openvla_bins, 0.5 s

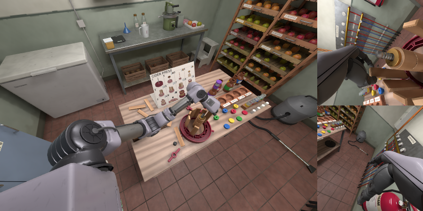R 427 471 14, 0 59 81, 91 -34 24, 96, tips 15 -12 123, 26 105 124, 5 106 125, -16 106 122, -40 102 103. L 350 38 695, 51 30 80, -57 -59 58, 15, tips 14 -23 124, 22 -63 126, 5 -44 66, -12 -41 59, -27 -39 54. Base. Head 65 54. Camera 789, 0 -59 -81

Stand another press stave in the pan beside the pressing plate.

128 128 128 128 128 128 255 128 128 128 128 128 128 128 128 128 128 128 128 128 128 128 129 129 129 128 134 126 1 128 128 128 128 128 128 128 128 128 128 128 128 128 128 128 128 128 128 128 128
